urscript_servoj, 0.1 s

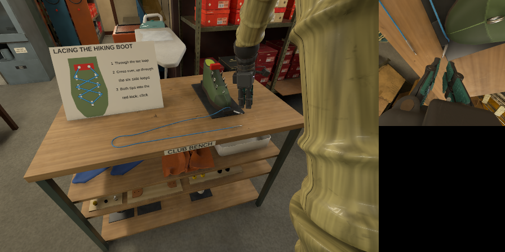R joints 151 2 -25 106 1 -48 -69, 649 -487 68, -10 -15 -98, 71 -70 3, 18. Torso joints 411. Camera 130 -32 470, 72 -28 -63, -36 -93 0
servoj([2.6314, 0.0290, -0.4440, 1.8558, 0.0096, -0.8412, -1.2021])
rq_move(214)
set_torso([0.411])

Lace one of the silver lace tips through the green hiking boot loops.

servoj([2.6185, 0.0589, -0.4482, 1.8517, 0.0869, -0.8420, -1.1680])
